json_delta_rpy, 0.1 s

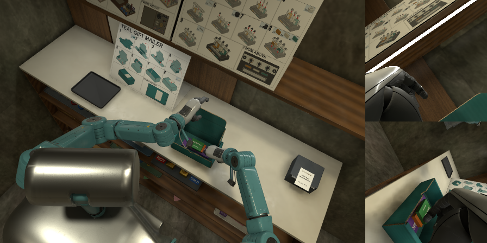R 533 -123 893, 38 2 -93, -6 100 0, 29, tips 15 17 124, 15 77 125, 6 43 74. L 606 3 1060, 70 -16 -69, -71 -4 -71, 38, tips 15 -10 124, 15 -83 125, 6 -44 75. Base. Camera 21 -229 1945, 47 25 -85, 54 -84 5

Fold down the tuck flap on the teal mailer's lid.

{"right": {"position": {"x": 0.6, "y": 0.4, "z": -1.9}, "grip": 0.23, "thumb": {"thumb_x": 0.0, "thumb_y": 2.0, "thumb_z": 0.0}, "index": {"index_x": 0.0, "index_y": -2.0, "index_z": 0.0}}, "left": {"position": {"x": 0.8, "y": 0.5, "z": -2.7}, "grip": 0.33, "thumb": {"thumb_x": 0.0, "thumb_y": -2.0, "thumb_z": 0.0}, "index": {"index_x": 0.0, "index_y": 2.0, "index_z": 0.0}}}
